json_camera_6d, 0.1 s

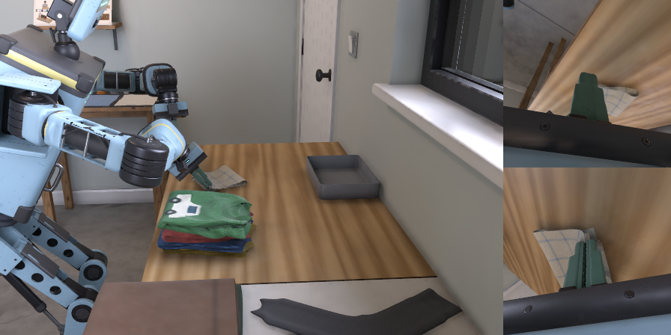R -138 46 1484, 55 66 51, -73 67 -8, 2. L -260 -96 1650, 16 99 -1, 91 -14 39, 0. Base. Camera 602, 0 -93 -36
{"right": {"position": [-0.138, 0.046, 1.484], "rotation": [0.396, 0.334, -0.855, -0.734, 0.674, -0.077], "gripper": 0.002}, "left": {"position": [-0.260, -0.096, 1.650], "rotation": [-0.385, 0.076, 0.920, 0.909, -0.143, 0.392], "gripper": 0.000}, "base": [0.000, 0.000, 0.000]}

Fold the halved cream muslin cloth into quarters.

{"right": {"position": [-0.136, 0.041, 1.484], "rotation": [0.396, 0.334, -0.855, -0.734, 0.675, -0.076], "gripper": 0.001}, "left": {"position": [-0.260, -0.096, 1.650], "rotation": [-0.385, 0.076, 0.920, 0.909, -0.143, 0.392], "gripper": 0.000}, "base": [0.000, 0.000, 0.000]}
